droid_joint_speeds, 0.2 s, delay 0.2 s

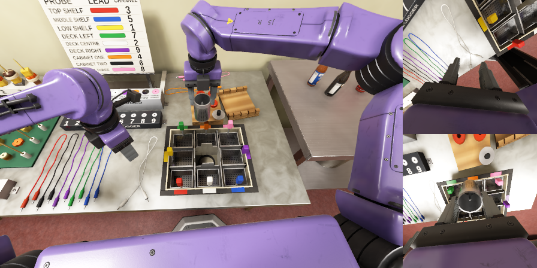R joints 124 22 69 92 90 99 34, 490 -47 246, 1 0 -100, -5 -100 0, 54. L joints 111 62 87 134 -33 -115 -121, 349 179 217, -1 0 -100, -78 -62 1, 46. Torso joints 700. Base. Head -6 57. Camera 120 -7 622, 54 -5 -84, -10 -100 0

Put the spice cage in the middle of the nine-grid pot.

[-0.02, 0.23, 0.08, 0.73, -0.05, -0.23, 0.65, 0.53, 0.00, 0.00, 0.00, 0.00, 0.00, 0.00, 0.00, 0.51, 0.000, 0.000, 0.000, 0.00, 0.00, 0.00]
